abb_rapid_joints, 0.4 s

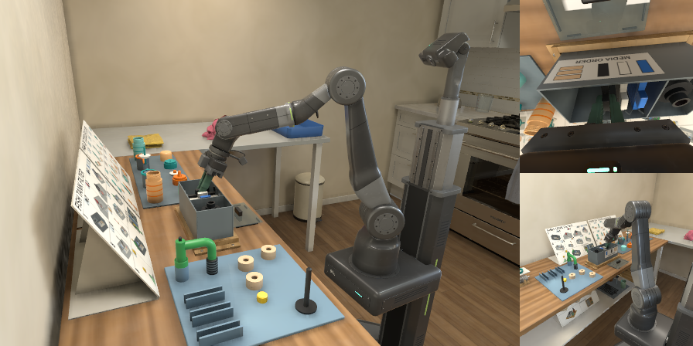R joints 30 28 76 14 53 -31, 554 -308 114, 44 -4 -90, 8 100 0, 11. Torso joints 341. Base. Camera 908 745 573, -45 -83 -34, -88 47 3
MoveAbsJ [29.8,27.9,75.9,13.5,52.8,-31.1], vmax, fine, tool0;
g_MoveTo 11.0;
Set_torso [340.5];
Set_base [0.0,0.0,0.0];

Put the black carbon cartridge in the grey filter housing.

g_MoveTo 26.0;
Set_base [-0.1,0.0,0.0];
